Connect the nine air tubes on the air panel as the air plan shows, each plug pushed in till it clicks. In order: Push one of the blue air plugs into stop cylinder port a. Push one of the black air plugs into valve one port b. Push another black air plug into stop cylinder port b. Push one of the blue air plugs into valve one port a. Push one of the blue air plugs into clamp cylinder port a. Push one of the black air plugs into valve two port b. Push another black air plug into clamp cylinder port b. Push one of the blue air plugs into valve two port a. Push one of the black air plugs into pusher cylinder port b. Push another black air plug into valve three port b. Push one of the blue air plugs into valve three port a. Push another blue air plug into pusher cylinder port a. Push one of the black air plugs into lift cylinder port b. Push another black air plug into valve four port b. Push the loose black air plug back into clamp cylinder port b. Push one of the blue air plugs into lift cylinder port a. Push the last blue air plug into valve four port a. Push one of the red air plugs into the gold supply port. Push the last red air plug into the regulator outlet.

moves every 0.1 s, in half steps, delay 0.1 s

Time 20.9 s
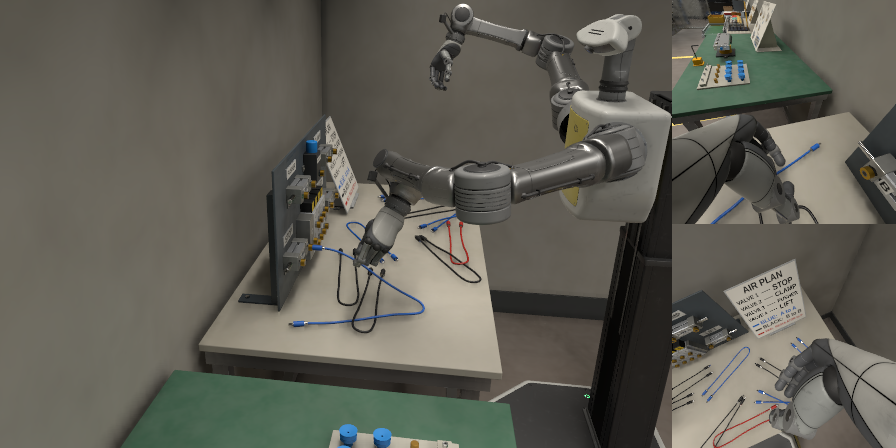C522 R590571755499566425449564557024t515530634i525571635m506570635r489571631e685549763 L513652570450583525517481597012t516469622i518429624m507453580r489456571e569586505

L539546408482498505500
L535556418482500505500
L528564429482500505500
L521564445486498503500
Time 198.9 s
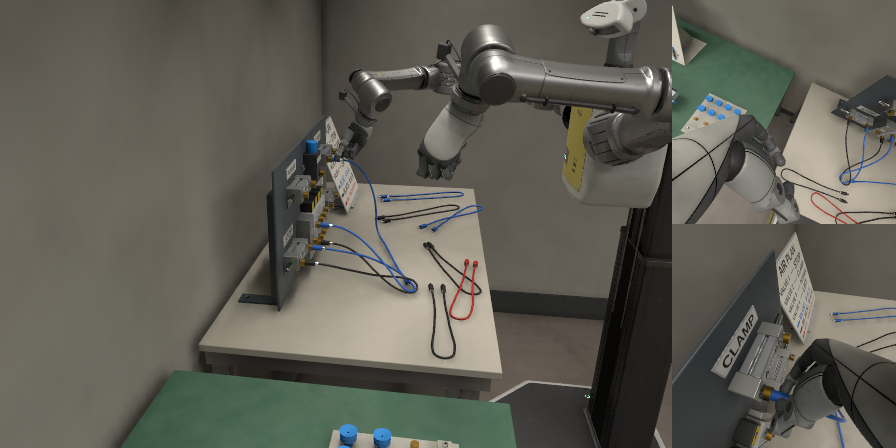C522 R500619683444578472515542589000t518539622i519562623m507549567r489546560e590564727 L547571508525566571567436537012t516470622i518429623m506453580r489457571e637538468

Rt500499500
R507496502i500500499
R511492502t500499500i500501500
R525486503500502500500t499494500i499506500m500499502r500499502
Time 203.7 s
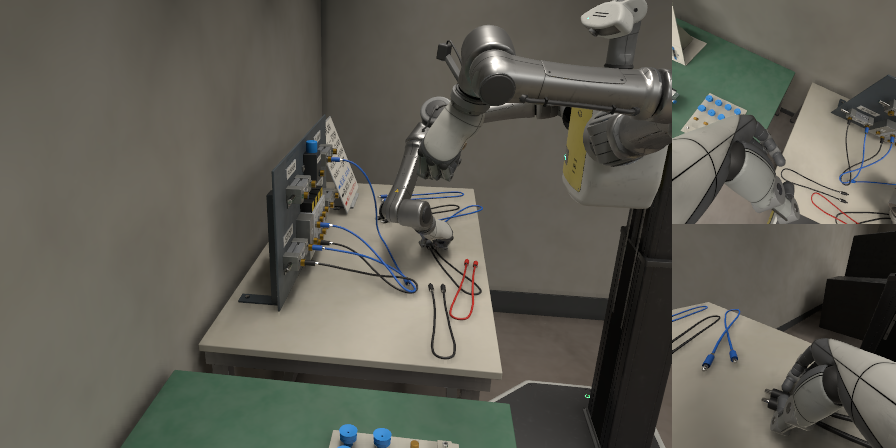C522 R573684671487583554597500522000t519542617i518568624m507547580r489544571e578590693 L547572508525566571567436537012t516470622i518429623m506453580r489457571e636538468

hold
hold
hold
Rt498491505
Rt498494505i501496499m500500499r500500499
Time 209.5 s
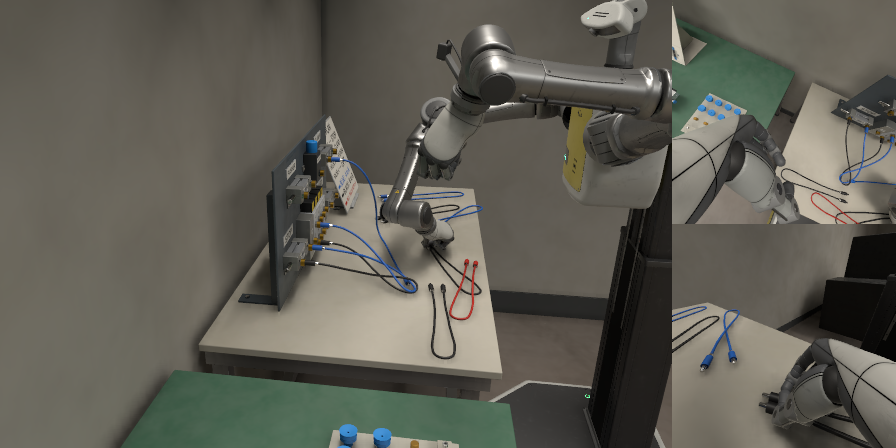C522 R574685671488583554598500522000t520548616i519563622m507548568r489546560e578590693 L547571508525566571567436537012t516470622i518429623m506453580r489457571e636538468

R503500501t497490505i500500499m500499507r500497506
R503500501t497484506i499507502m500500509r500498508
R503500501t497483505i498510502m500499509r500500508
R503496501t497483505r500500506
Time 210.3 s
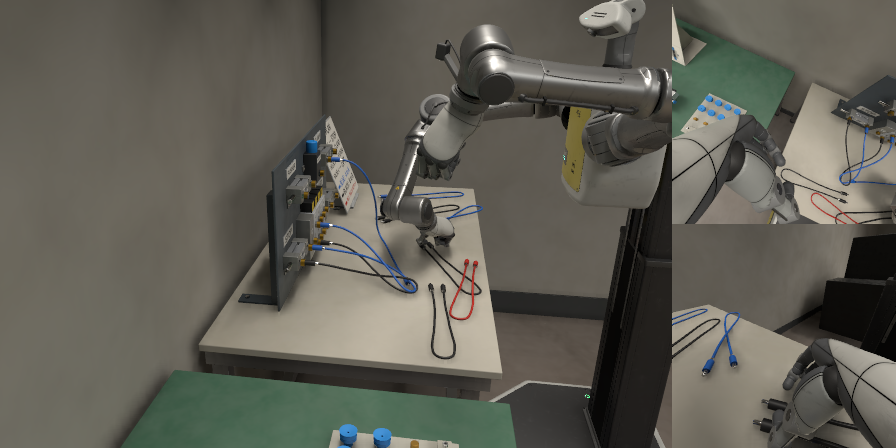C522 R574680671488583554597500522018t515525623i518571623m507547580r489543571e577586694 L546571508525566571567436537012t516470622i518429623m506453580r489457571e637538468

R509462469t501506499
R509470469
R508480476
R504490488
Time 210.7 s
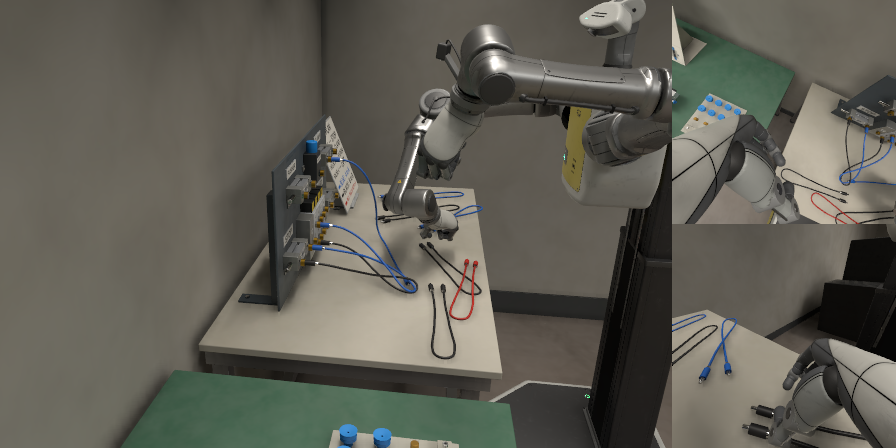C522 R575673665487583554597500522012t516530622i518571623m507547580r489543571e576583692 L547571508525566571567436537012t516470622i518429623m506453580r489457571e637538468

hold
hold
hold
R500510511500498500500
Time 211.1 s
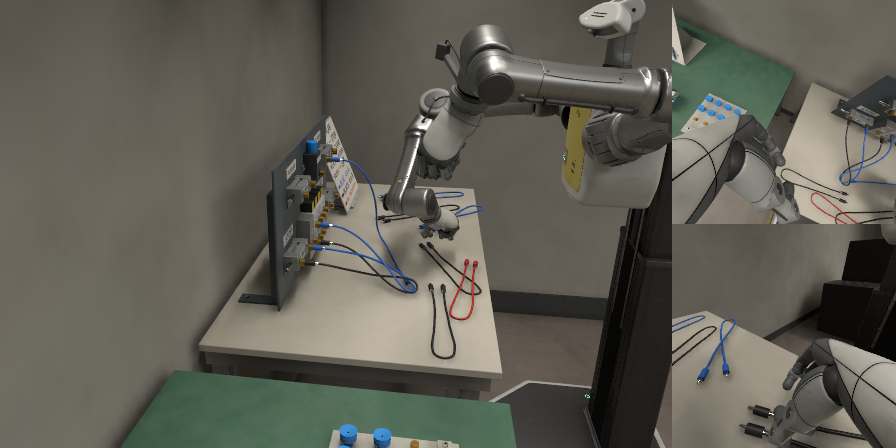C522 R575673664488583554598500522012t516531622i518571623m507547580r489543571e576583691 L546571508525566571567436537012t516470622i518429623m506453580r489457571e637538468

R497522520
R497534531500498500500
R497538536500496500500
R496536529
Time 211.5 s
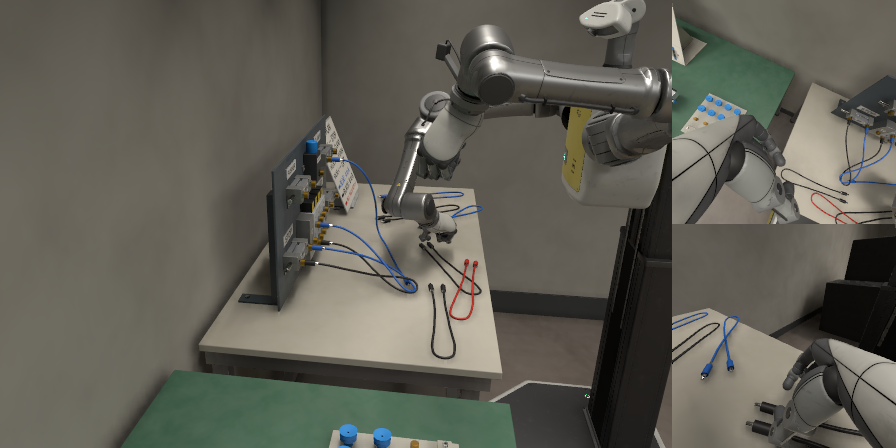C522 R574680669487583554597499524012t516531622i518571623m507547580r489543571e577586693 L546571508525566571567436537012t516470622i518429623m506453580r489457571e637538468

R498530518501498502500
R501524508
R502520506
R501520504
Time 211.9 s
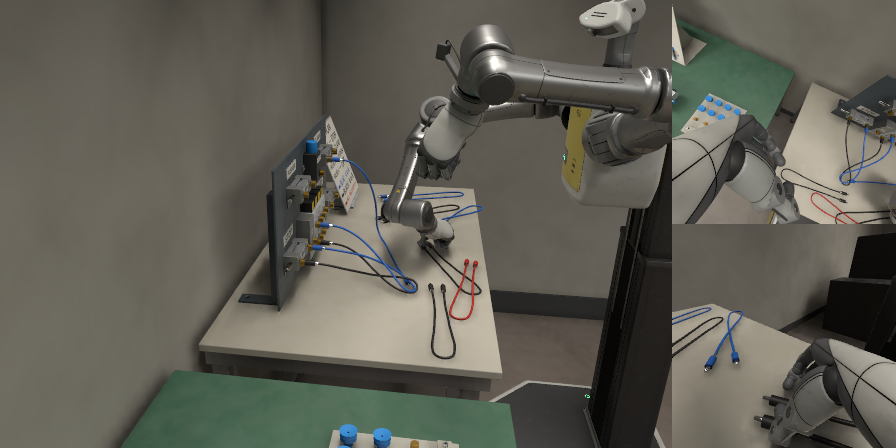C522 R574684672486582555597500525010t517533621i518571623m507547580r489543571e577589693 L547571508525566571567436537012t516470622i518429623m506453580r489457571e637538468

R502524506t500499502i500499500
Rt500501502i501495500
hold
Ri501495500
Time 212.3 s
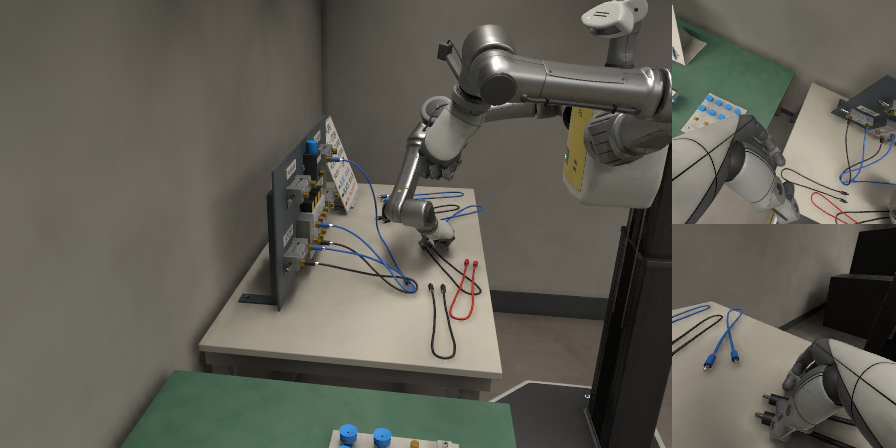C522 R573685672484583554597502525002t518539619i519567624m507547580r489543571e578589694 L547572508525566571567436537012t516470622i518429623m506453580r489457571e636538468

Rt498493503i500495500
Ri500495500
Ri500495500
Ri501495500
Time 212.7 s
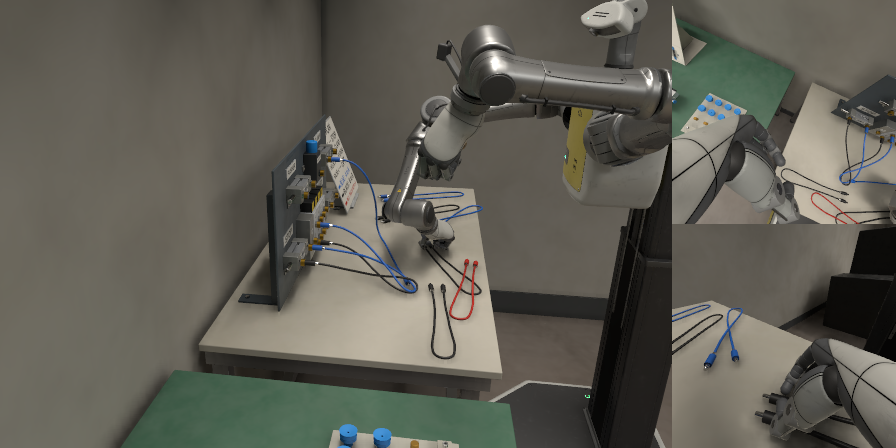C522 R574685672484583554597502525000t518538619i519562624m507547580r489543571e578589694 L547571508525566571567436537012t516470622i518429623m506453580r489457571e636538468

Ri501495500
Ri500498500
Rt499497503i500497498m499500499r500500499
Rt499499503i501496497m500500497r500500497
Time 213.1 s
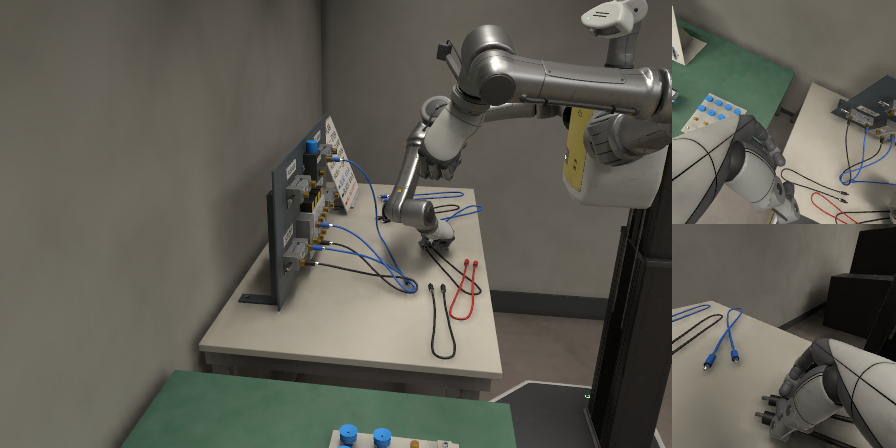C522 R574685672484583554597502525000t518537618i519560624m507547580r489543571e578589694 L547571508525566571567436537012t516470622i518429623m506453580r489457571e636538468

Ri501495497
Rm500500496r500500497
Rm500500497r500501497
Rm500500497
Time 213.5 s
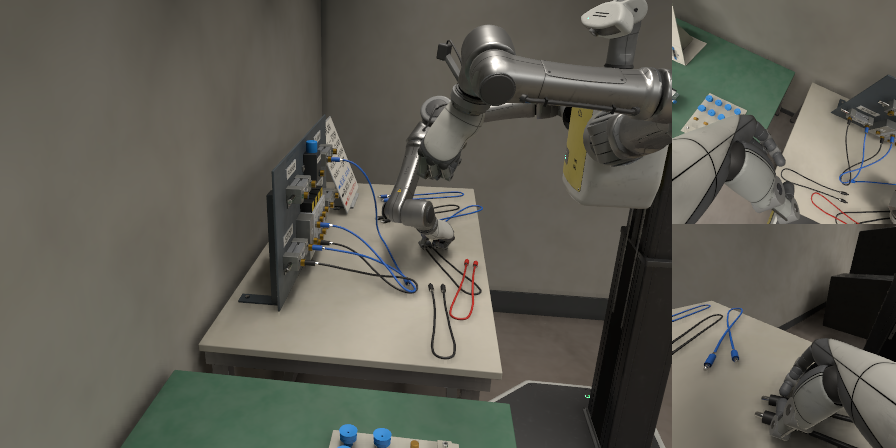C522 R574685672484583554597502525000t518538618i519560624m507547575r489544566e578589694 L547571508525566571567436537012t516470622i518429623m506453580r489457571e636538468

hold
Rt499499502i500496498
R501510504t500500501i500499500m500500501
R503500501t500499500i500501500r500500501
R503498501
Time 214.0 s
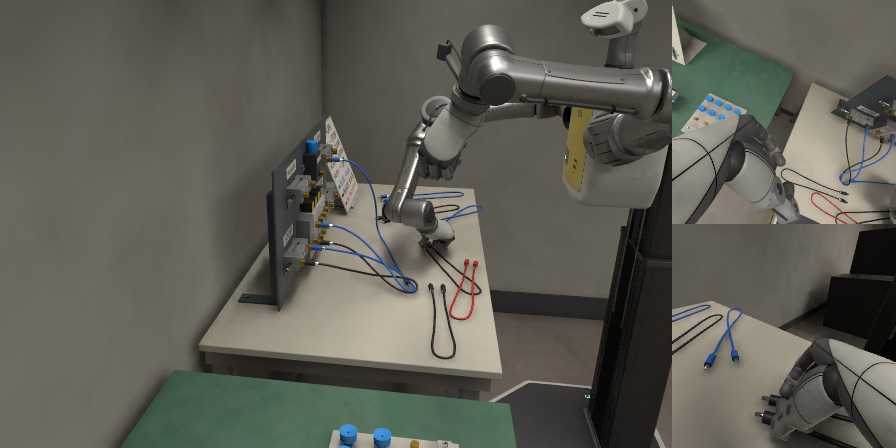C522 R574684672485583554597502525000t518538619i519561624m507547575r489544566e577589694 L547572508525566571567436537012t516470622i518429623m506453580r489457571e636538468

R503498501t500498500i500502500
R503492501t500498500
R504484499t499496501i499503500
R503472497t499494502i499506500m500500501r500499501
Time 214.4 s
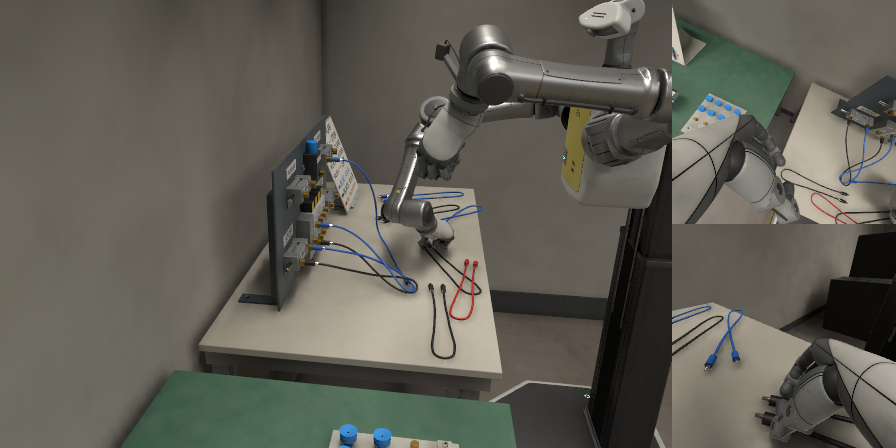C522 R574683672486583554597500525002t518536618i519562624m507547575r489544567e577588693 L547571508525566571567436537012t516470622i518429623m506453580r489457571e637538468

R504464494t499494503i499508500m500500502r500499503
R508462482m500500502
R510466470m500500502r500500503
R511476468m499500503
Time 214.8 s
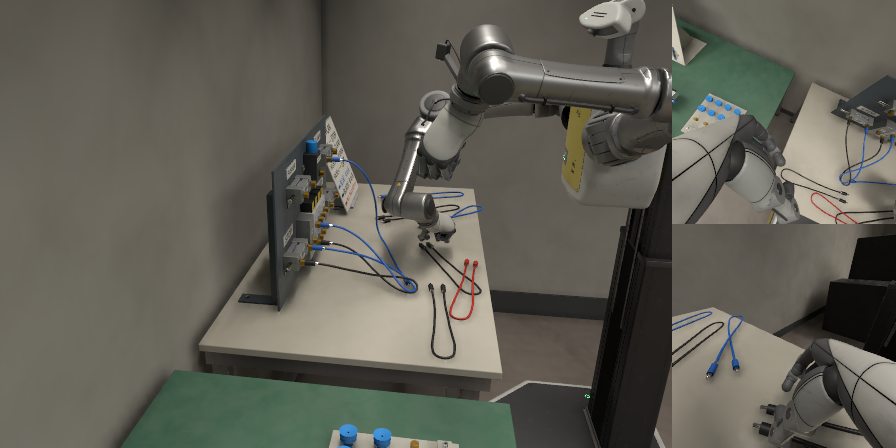C522 R574676669486583554597500525012t516530621i518570624m507547577r489543570e576584693 L546571508525566571567436537012t516470622i518429623m506453580r489457571e637538468

R508482476t500501501
R506490487
hold
hold
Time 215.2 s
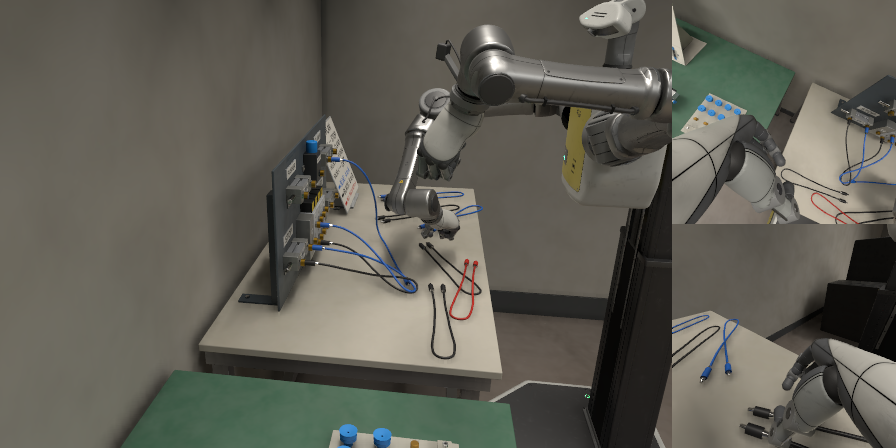C522 R576673664486583555597500525012t516531622i518571624m506547580r489544571e576583691 L546571508525566571567436537012t516470622i518429623m506453580r489457571e637538468

hold
R492508507
R481516512500498500500
R469524519
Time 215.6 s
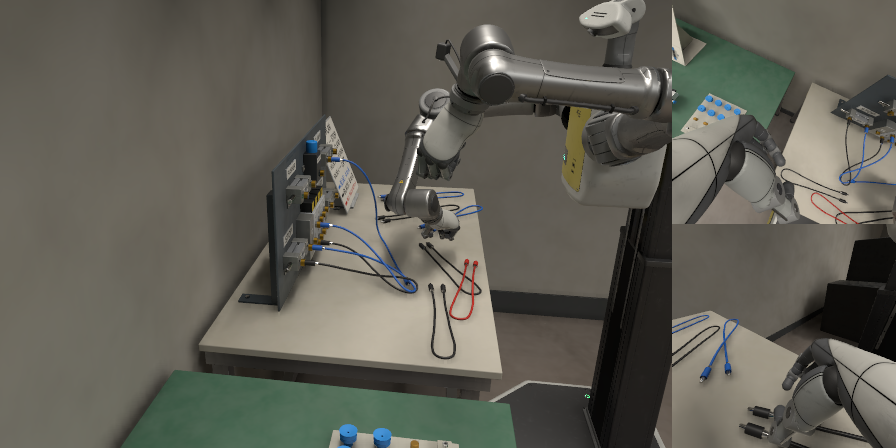C522 R574674665486583555597500525012t516531622i518571624m506547580r489544571e576584690 L547571508525566571567436537012t516470622i518429623m506453580r489457571e637538468

R463530521498496501500
R465532520498496501500
R472530517
R483526511501498502500
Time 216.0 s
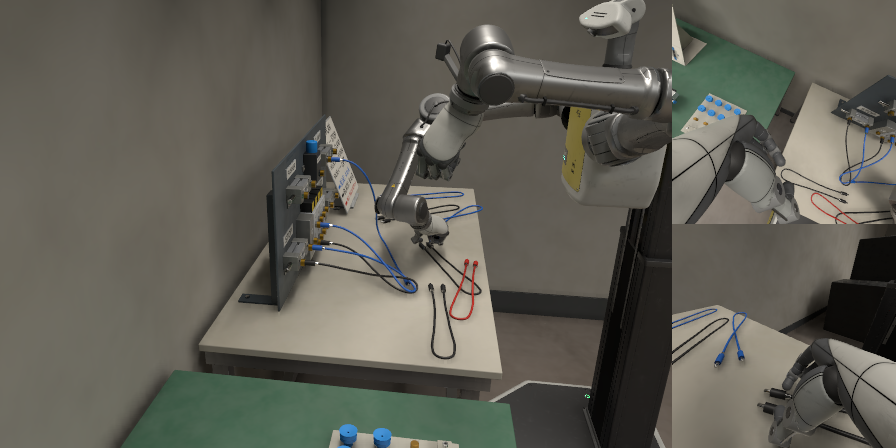C522 R567681669485583554596499527012t516531622i518571624m506547580r489544571e576588689 L546571508525566571567436537012t516470622i518429623m506453580r489457571e637538468

R491522505
R492518501
R489514498
R484510498
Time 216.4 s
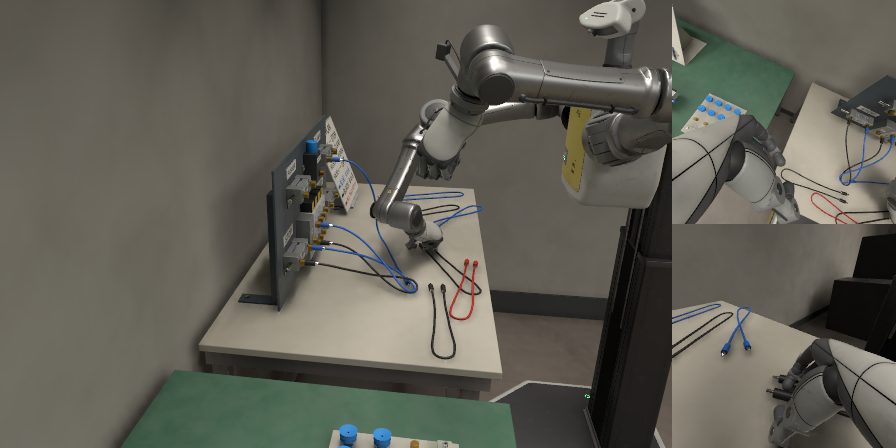C522 R564685669485583554596499527011t516531622i518571624m506547580r489544571e577591687 L547571508525566571567436537012t516470622i518429623m506453580r489457571e637538468

R484510498i499500500
R492512501
R501510504
R505506502
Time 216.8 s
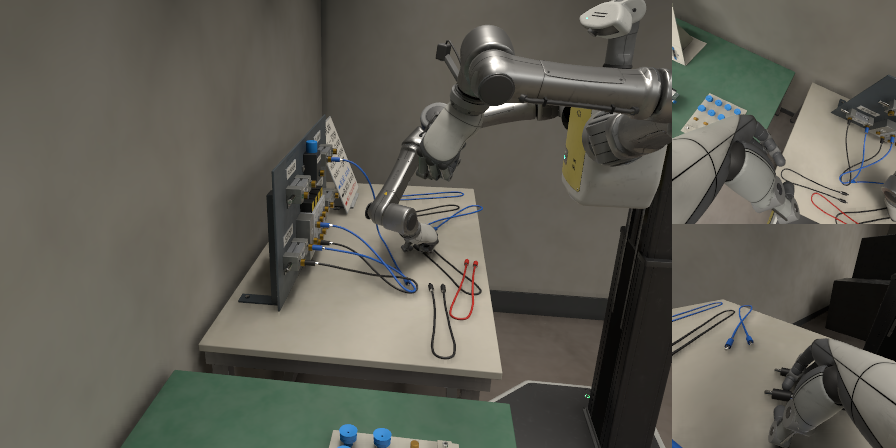C522 R561686669485583554596499527011t517531622i518570623m506547580r489544571e577592685 L546572508525566571567436537012t516470622i518429623m506453580r489457571e637538468

Rt500503500i500497500
Rt500504501i500496501
hold
Rt500503501i500496501
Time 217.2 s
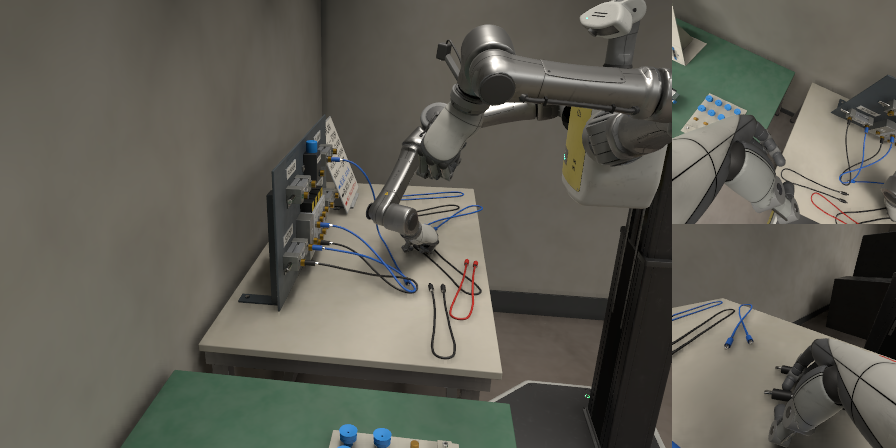C522 R561687669484583554596500528007t517534622i518568623m506547580r489544571e577592685 L547571508525566571567436537012t516470622i518429623m506453580r489457571e637538468

Rt500504500i500495500
hold
Rt500504500i500495500
R503504503t500501500i500499500
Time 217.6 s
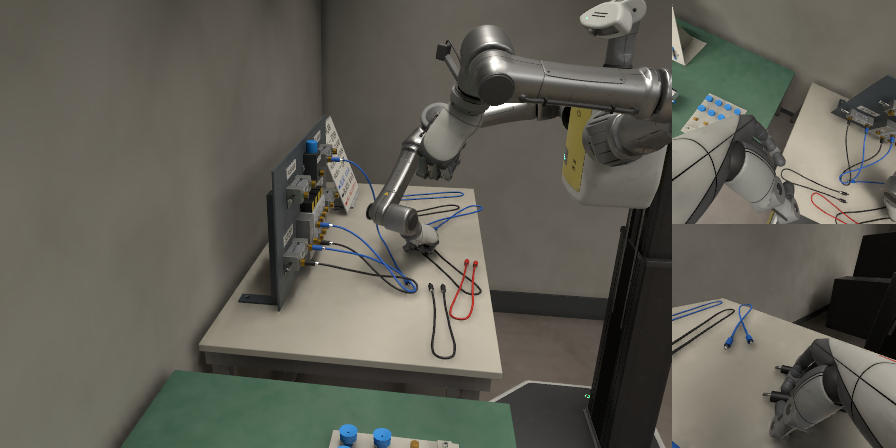C522 R561687669484583554596500528003t517537622i519564623m506546580r489544571e577592685 L547572508525566571567436537012t516470622i518429623m506453580r489457571e637538468

Rt500504499i501496498m500501498r500500498
Rt500508497i501492496m501500496r500500497
Rt500508497r500500497
Rt500508498m500500497r500500497
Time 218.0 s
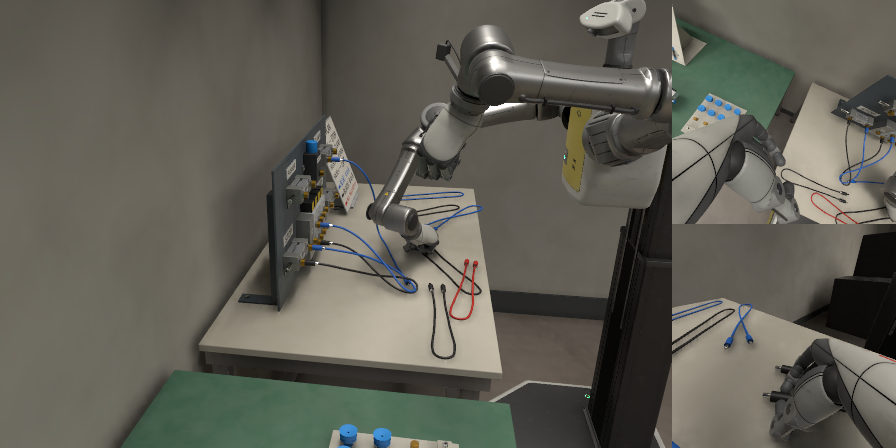C522 R561687669484583554596500528001t518537621i519563623m507547577r489544569e577592685 L546572508525566571567436537012t516470622i518429623m506453580r489457571e637538468

Rt500508498m500500497r500500497
Rt500508498m500500497r500500497
Rt500508498i501493497m500500497r500501497
Rt501515495i503487493m500500497r500501497
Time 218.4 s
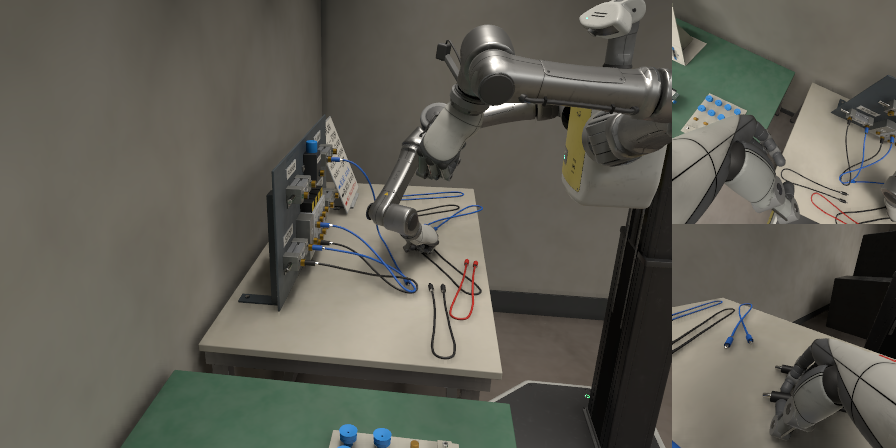C522 R561687669484583554596500528001t518537621i519562622m507547573r489544565e577592685 L547571508525566571567436537012t516470622i518429623m506453580r489457571e637538468

R503500503t502524490i504478487m500500497
R503494503t503526489i505476485m500501497r500501498
R503486501500498500500t503526488i504476484r500501498
R500470500500494500500t503524489i504477486m500501498r500501498
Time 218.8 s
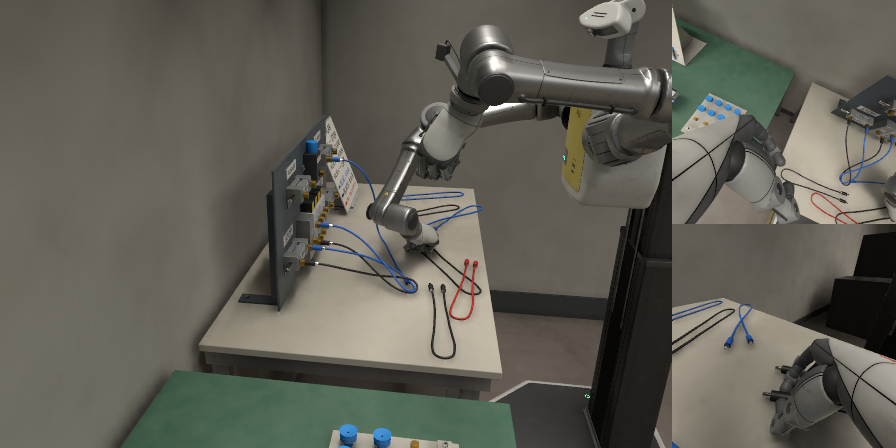C522 R561686669484583554596500528000t518539621i520562622m507548569r489545562e577591686 L546572508525566571567436537012t516470622i518429623m506453580r489457571e637538468

R497454497499488503500t502519492i503482490m500501498r500501498
R493440492497480503500t501514495i502487494m500501497r500501498
R485428489496472506500t501511496i502489495m500501498
R472422483493464509500t501511496
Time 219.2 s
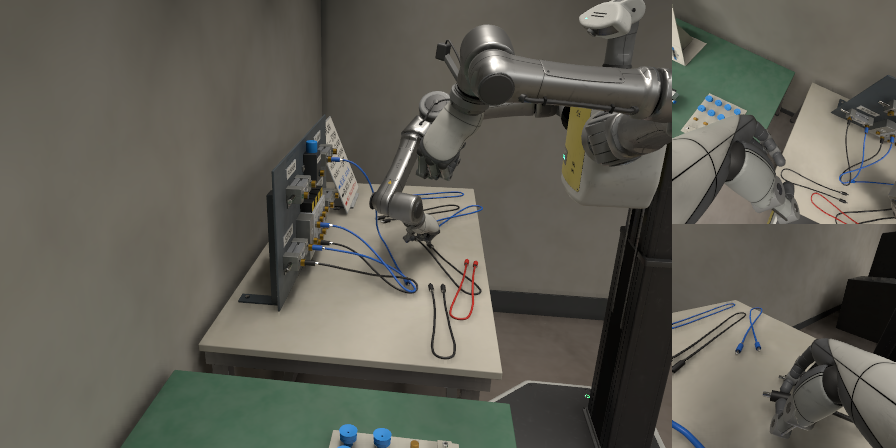C522 R559674667474583549591504541001t518539621i519562623m507549566r489547560e575580687 L547571508525566571567436537012t516470622i518429623m506453580r489457571e637538468

R458424475490460513500t501512496m500500501e493416488
R445434470490456513500t501512496
R433448466487454511500t501512496r500500501
R424466463485454510500t501513495i502487494
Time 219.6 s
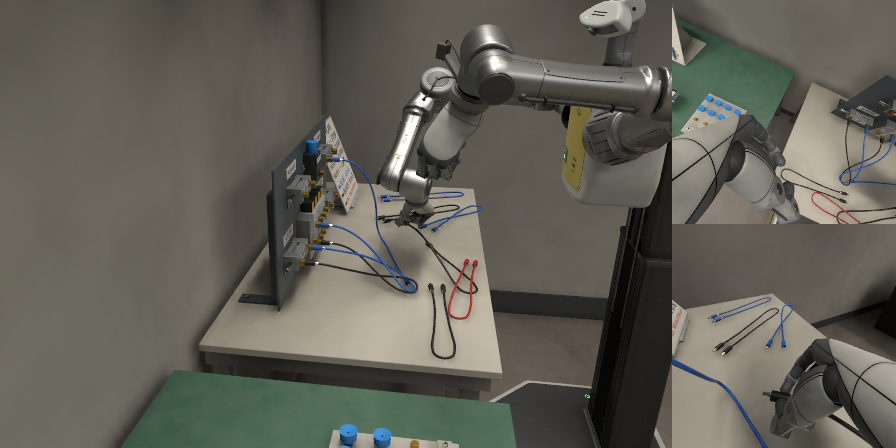C522 R544660659453583528570517569001t518538622i519562623m507549567r489547560e574564685 L547572508525566571567436537012t516470622i518429623m506453580r489457571e637537468

R415480464485454510500t501513495
R412494467485454510500t501516494i503485492
R409506471482454509500t502519492i504482490
R407514476481454507500t502522490i504480487
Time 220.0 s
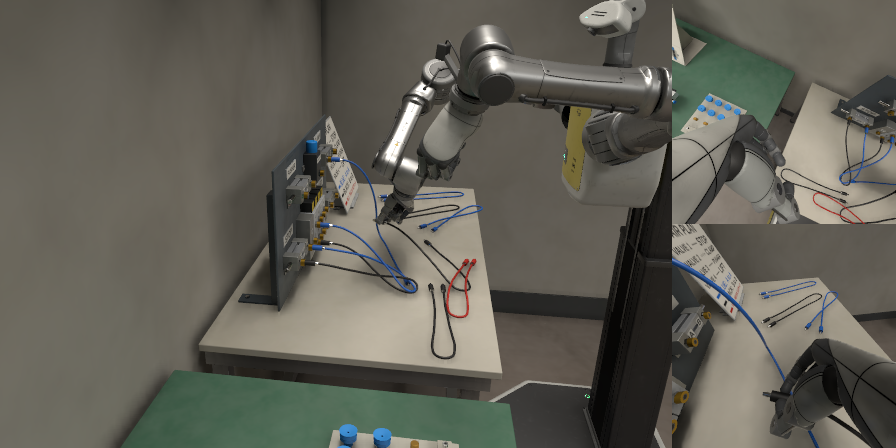C522 R527659651444582504547527584001t518539622i519562623m507549567r489547560e574561685 L546572508525566571567436537012t516470622i518429623m506453580r489457571e637537468

R407522482481456507500t502524489i505477486
R413524491482462505500t503527487i506475484
R422526498484468504500t503526487
R434522502489478504500t503527487
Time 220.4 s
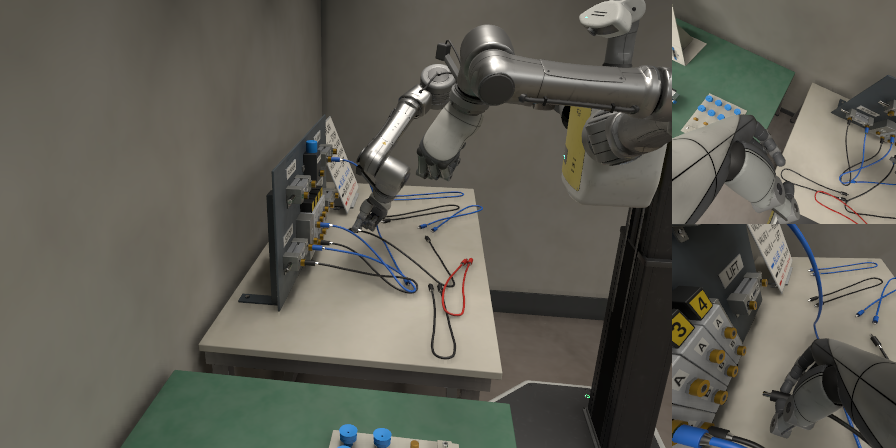C522 R507665647444580477520539590000t518539621i519562623m507549567r489547560e574566688 L546571508525566571567436537012t516470622i518429623m506453580r489457571e637537468

R452518503493486503500t503527487i506475484
R469512503t503527487
R482508505496498501500t503527487
R493504503t503525488i505476485
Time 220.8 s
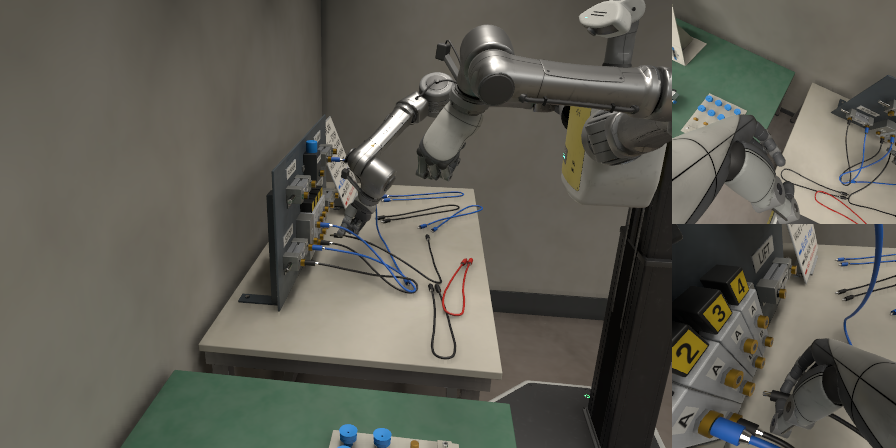C522 R500667647445579473516542590000t518539622i519562623m507549567r489547560e574571688 L546572508525566571567436537012t516470622i518429623m506453580r489457571e637537468

Rt502520491i504481489m500500499r500501499
Rt501515494i503486493r500501498
Rt501512496i502488495r500500499
Rt501512496
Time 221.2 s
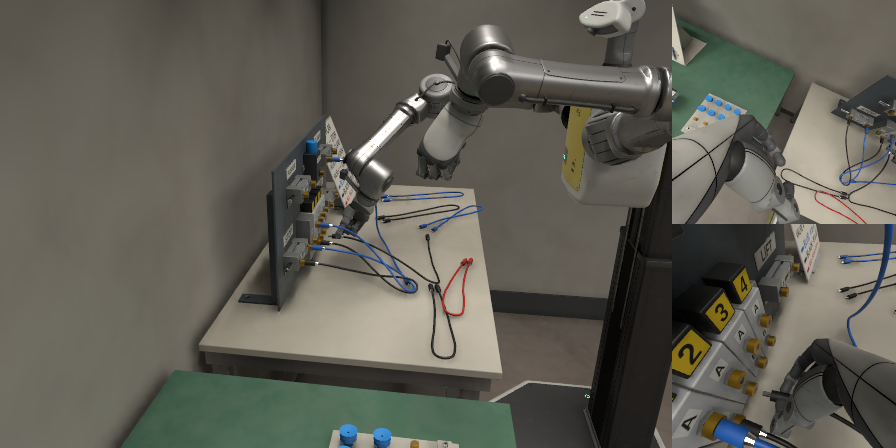C522 R500667647445579472515542589000t518539622i520562623m507549566r489547559e574572688 L547571508525566571567436537012t516470622i518429623m506453580r489457571e637537468

Rt501512495m500500501
Rt501512495r500500501
R501500502t501512495
R497502503t501512495i502487493
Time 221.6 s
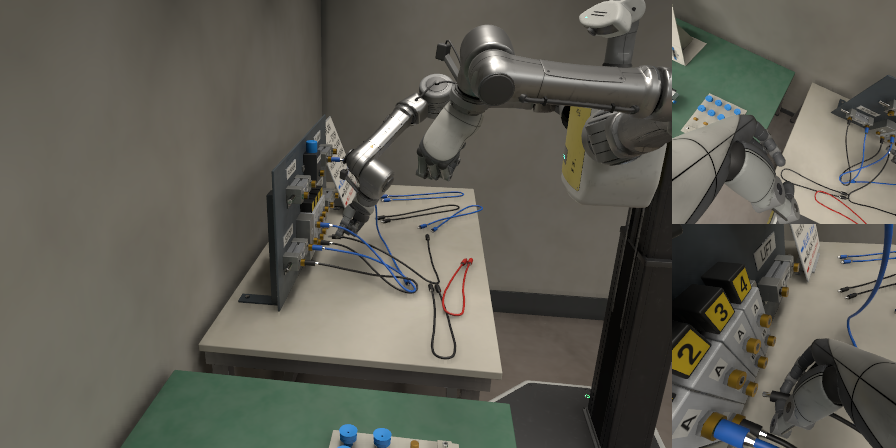C522 R500668647445579473515542589001t518539622i519562624m507549567r489547560e574572688 L546572508525566571567436537012t516470622i518429623m506453580r489457571e637537468

R494504507t501512495
R490504508t501513495
R490502506t501513495
R491500504t501513495
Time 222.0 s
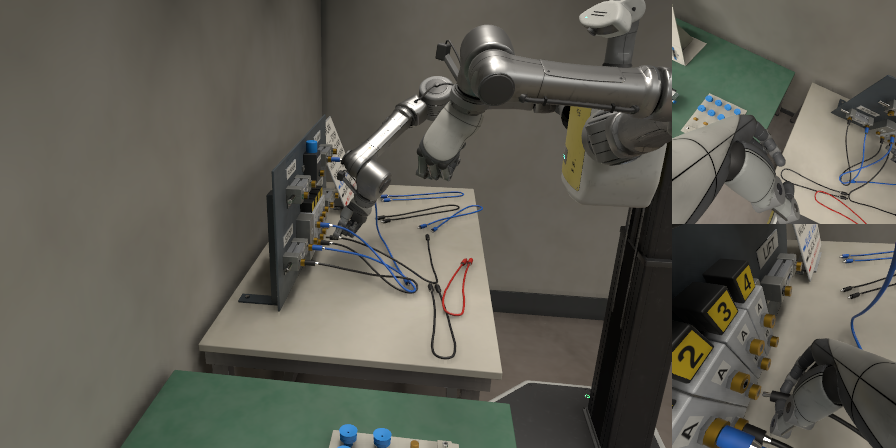C522 R498669648445579473516542589001t518539622i519562623m507549567r489547560e574574687 L546572508525566571567436537012t516470622i518429623m506453580r489457571e637537468

R493498503t501513495
R494498502t501513495
R494496502t501514494i503487493
Rt501517493i503484491
